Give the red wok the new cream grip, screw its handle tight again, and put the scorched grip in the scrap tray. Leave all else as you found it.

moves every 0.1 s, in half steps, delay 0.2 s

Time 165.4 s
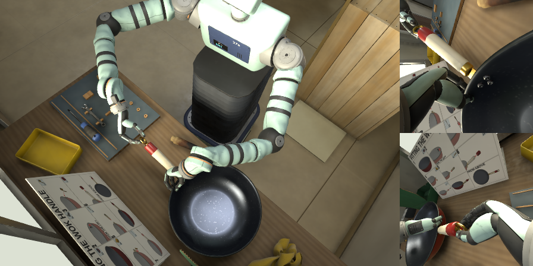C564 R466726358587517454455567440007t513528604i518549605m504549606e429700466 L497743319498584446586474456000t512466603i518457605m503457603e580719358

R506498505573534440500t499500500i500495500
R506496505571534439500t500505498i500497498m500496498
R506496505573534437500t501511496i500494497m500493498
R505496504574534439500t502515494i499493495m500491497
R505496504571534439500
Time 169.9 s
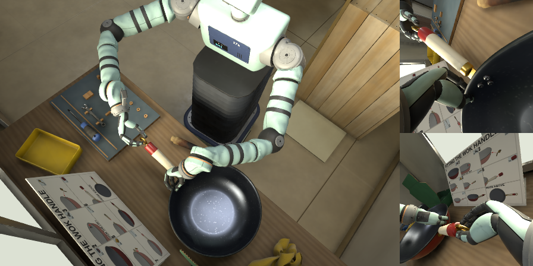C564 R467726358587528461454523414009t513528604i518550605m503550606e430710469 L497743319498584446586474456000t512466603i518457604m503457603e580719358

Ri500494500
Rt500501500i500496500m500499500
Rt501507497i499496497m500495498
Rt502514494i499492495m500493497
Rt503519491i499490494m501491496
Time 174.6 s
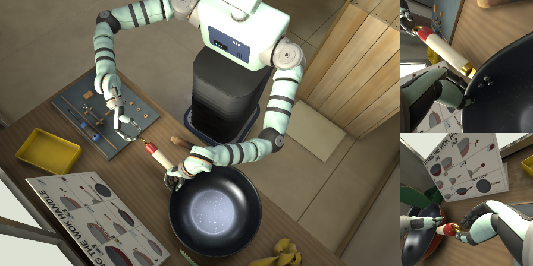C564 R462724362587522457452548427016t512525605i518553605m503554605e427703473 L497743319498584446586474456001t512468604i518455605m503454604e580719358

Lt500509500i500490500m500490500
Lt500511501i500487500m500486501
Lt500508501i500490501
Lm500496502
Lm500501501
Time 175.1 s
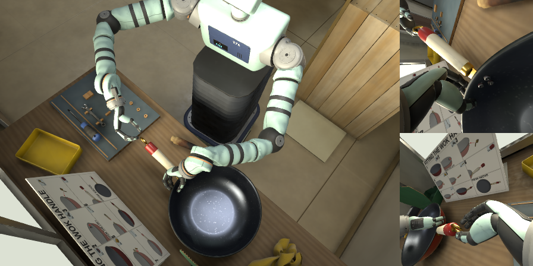C564 R462724362587522457452548427016t512525605i518553605m503554605e427703473 L497743319498584446586474456023t512478604i518444605m503442604e581719358

hold
Lt500501500i500499500m500501500
Lm500499500
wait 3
R494492512 L502488506
R490486523498500504500t501497500i500503500m500502500 L502478513
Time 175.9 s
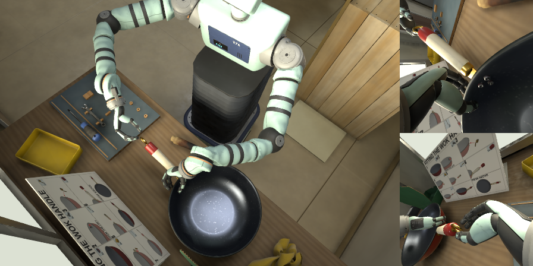C564 R462724362587522457452548427016t512525605i518553605m503554605e427703473 L497743319498584446586474456025t512479604i518442605m503441605e580719358

R498484534497500512500t501492500i500509500m500508500 L502462523
R510486543498500521500t501486500i500514500m500513500 L504448532
R525488544499498528500t500486500i500514500m500514500 L506430538
R541490541498498534500i500509500 L510418540500500500500
R547492539496498535500 L527420540
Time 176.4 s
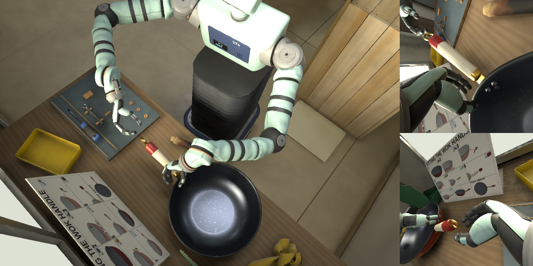C564 R462721370584532456446541426034t513516605i518563605m503563605e425696481 L497734325498584446586474456025t512479604i518442605m503441605e582714357

R549492541496498535500 L548428537
R549492541496498535500 L568438531500498500500
R547492539496498535500 L584444529
R549494538499498536500 L590448527502498499500
R546496535499496536500 L592450526502498499500e572472496
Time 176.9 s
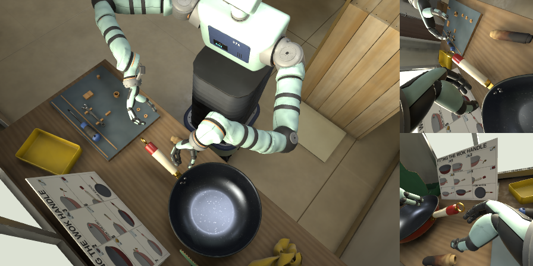C564 R473721381570556455437518425048t513509605i518569605m503570605e425688485 L509715334498583444587474458025t512479604i518441605m503441605e594705353

R546506521500494533500 L591450524
R544522502504490529500 L585452523502498499500
R544538482510484527500 L567462519
R542552466515482526500e521504414 L545474513
R540556460516480525500 L522486506
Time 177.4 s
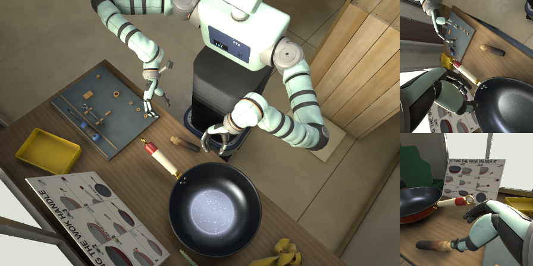C564 R485725386552575459439500421048t513509605i518569605m503570605e426687475 L532702341498583444587474459025t512479604i518441605m503441605e614696354

R540556460516480525500 L507494502
R541556461514482525500
R541552464512482523500 L502496503
R532538473510486517500
R520524483507492512500
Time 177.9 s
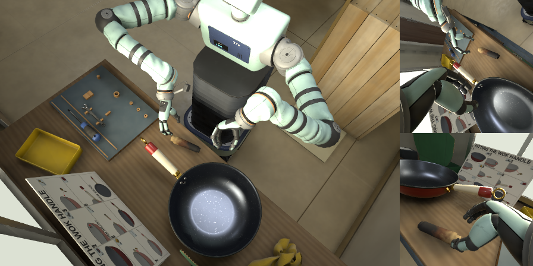C564 R496742375538590480455499411048t513509605i518569605m503570605e436689452 L536700342499583445587474459025t512479604i518441605m503441605e617694354

R508510494
R502502499501498502500
R500498503
hold
hold
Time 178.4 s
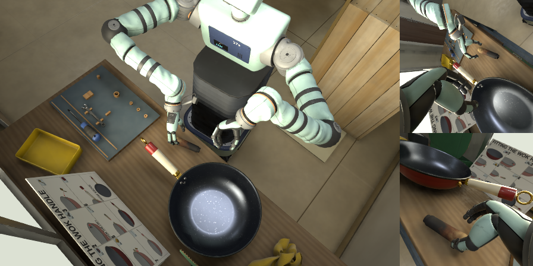C564 R499747372532594487460500408048t513509605i518569605m503570605e439689447 L536700342499583445587474459025t512479604i518441605m503441605e617694354

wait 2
R498498501
hold
R500496503
R500496503
hold
R501502502
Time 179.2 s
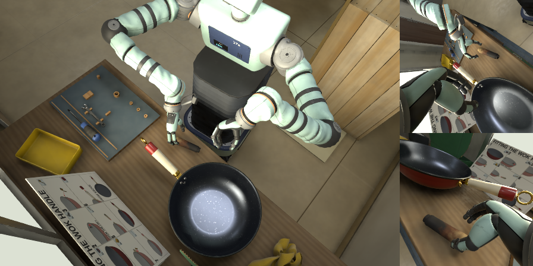C564 R499747372532594487460500408048t513509605i518569605m503570605e439689447 L536700342499583445587474459025t512479604i518441605m503441605e617694354

R504510502
R506520501500502500500
R509528498
R509530498
R510528500
R510522500
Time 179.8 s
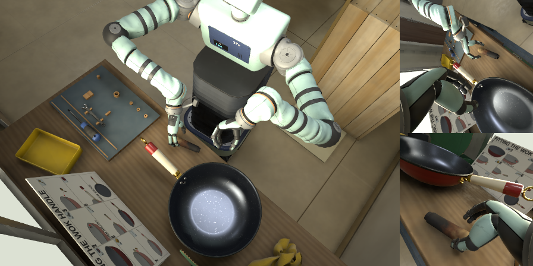C564 R500753371531594487460500409048t513509605i518569605m503570605e440694445 L536700342499583445587474459025t512479604i518441605m503441605e617694354

R506514498
R503508500
hold
hold
Rt500504500i500497500m500497500
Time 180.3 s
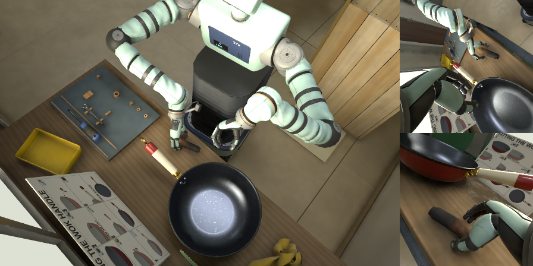C564 R502758371532594486460500409048t513509605i518569605m503570605e442697444 L536700342499583445587474459025t512479604i518441605m503441605e617694354

Rt500506500i500495500m500495500
Rt500506500i500495500
Rt500505500i500495500m500495500
Rt500504500i500495500m500495500
Rt500504500i500495500m500495500
Rt500504500i500495500m500495500
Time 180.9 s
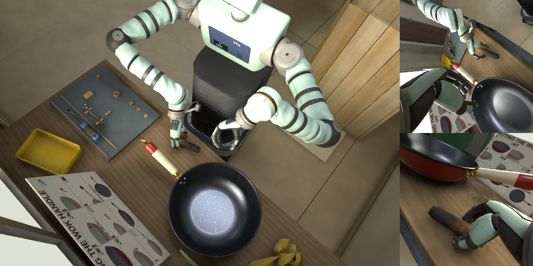C564 R502758371532594486460500409036t513515605i518564605m503564605e442697444 L536700342499583445587474459025t512479604i518441605m503441605e617694354

Rt500504500i500495500m500495500
Rt500505500i500495500m500495500
Rt500505500i500495500m500495500
Rt500504499i500498499m500499499
Rt501512497i500493498m500497499
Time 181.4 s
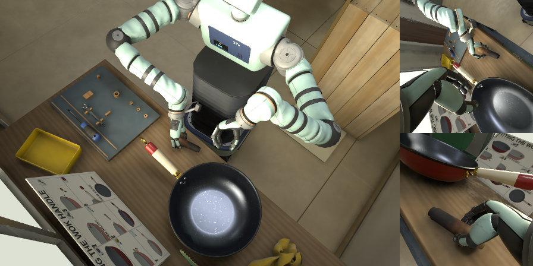C564 R502758371532594486460500409025t513519605i518557606m503557606e442697444 L536700342499583445587474459025t512479604i518441605m503441605e617694354

Rt501520494i499489497m500495498
Rt502521493i499488496
Rt502521494i499486496m500492498
Rm500492497
hold
hold
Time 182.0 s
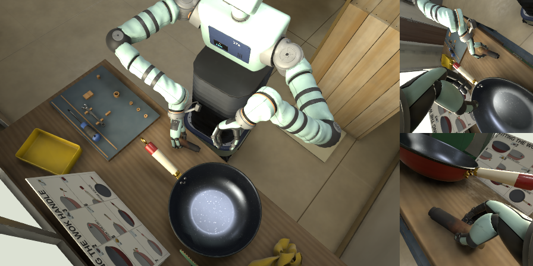C564 R502758371532594486460500409023t513522604i517557605m503557605e442697444 L536700342499583445587474459025t512479604i518441605m503441605e617694354

R501488502
R501478502
R500460503
R500442503
R501426502
